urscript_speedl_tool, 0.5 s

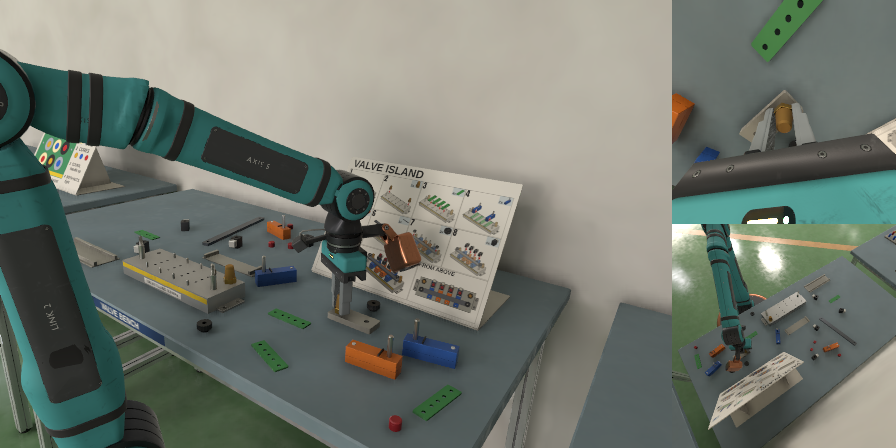R 26 441 841, 0 100 0, -40 0 92, 23. Camera 469, 1 31 95, 100 -4 0

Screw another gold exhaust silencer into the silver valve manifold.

speedl(in_tool([0.019, 0.023, -0.127, 0.00, 0.00, -0.27]), a=5)
rq_move(229)
